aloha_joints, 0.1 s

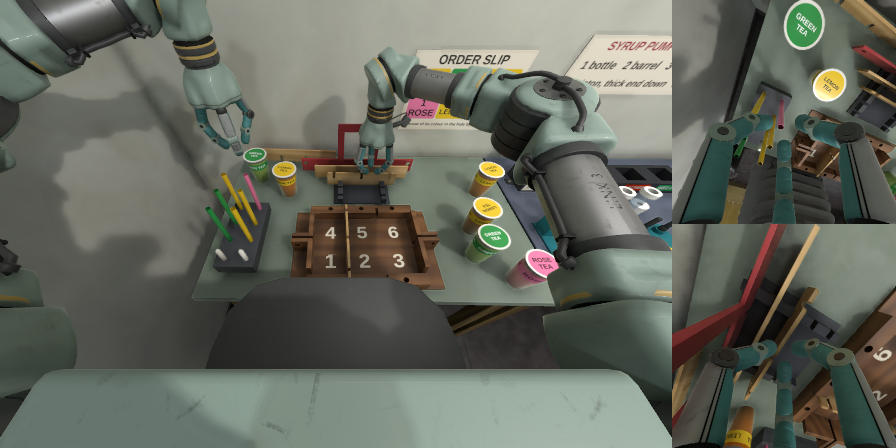R joints 96 16 -100 64 -114 102 17, 612 -102 76, 0 0 -100, -100 1 0, 21, tips 0 -19 147, 16 9 146, -16 9 146. L joints 108 38 -92 90 -118 123 -25, 525 218 215, 0 0 -100, 82 -57 0, 30, tips 0 23 146, 20 -12 146, -20 -11 147. Torso joints 241. Base. Head 0 54. Camera 100 1 507, 58 0 -81, 0 -100 0
[1.889, 0.661, -1.601, 1.564, -2.066, 2.154, -0.440, 0.21, 0.000, 0.023, 0.146, 0.020, -0.012, 0.146, -0.020, -0.011, 0.147, 1.669, 0.274, -1.743, 1.125, -1.985, 1.786, 0.293, 0.15, 0.000, -0.019, 0.147, 0.016, 0.009, 0.146, -0.016, 0.009, 0.146, 0.241, 0.000, 0.000, 0.000, 0.000, 0.942]

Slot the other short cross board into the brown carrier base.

[1.889, 0.661, -1.601, 1.564, -2.066, 2.154, -0.440, 0.21, 0.000, 0.023, 0.146, 0.020, -0.012, 0.146, -0.019, -0.012, 0.147, 1.634, 0.272, -1.744, 1.123, -1.996, 1.754, 0.307, 0.09, 0.000, -0.014, 0.147, 0.012, 0.007, 0.146, -0.012, 0.007, 0.146, 0.241, 0.000, 0.000, 0.000, 0.000, 0.942]
